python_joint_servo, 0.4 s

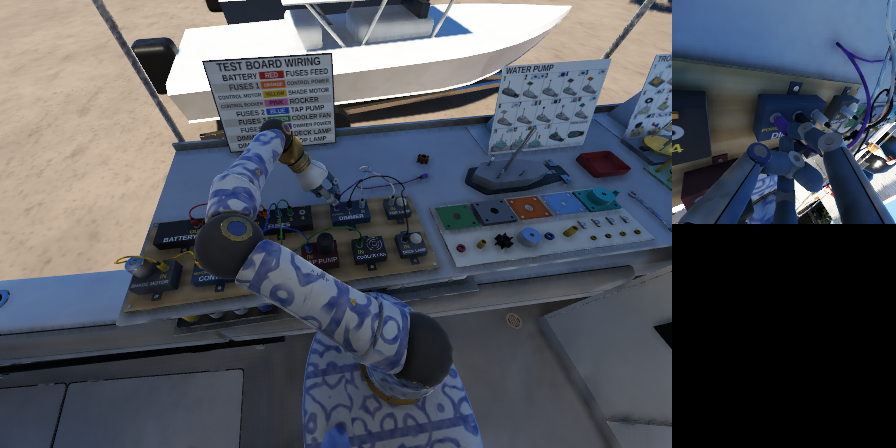R joints -66 65 -78 87 31 82 96, 495 80 83, -15 -52 -84, -24 -81 54, 18, tips 0 28 102, 10 7 149, -7 8 148. Torso joints 537. Base. Head -8 55. Camera 9 141 650, 57 -8 -82, -14 -99 0
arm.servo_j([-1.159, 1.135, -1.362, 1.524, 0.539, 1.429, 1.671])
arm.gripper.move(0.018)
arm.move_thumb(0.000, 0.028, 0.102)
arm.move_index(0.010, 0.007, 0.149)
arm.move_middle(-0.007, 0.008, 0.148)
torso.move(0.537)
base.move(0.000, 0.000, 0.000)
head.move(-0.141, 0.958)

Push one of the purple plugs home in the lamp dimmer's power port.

arm.servo_j([-1.156, 1.138, -1.350, 1.536, 0.555, 1.414, 1.666])
arm.gripper.move(0.013)
arm.move_thumb(0.000, 0.028, 0.101)
arm.move_index(-0.002, -0.008, 0.139)
arm.move_middle(-0.005, -0.009, 0.142)
torso.move(0.536)
head.move(-0.141, 0.955)
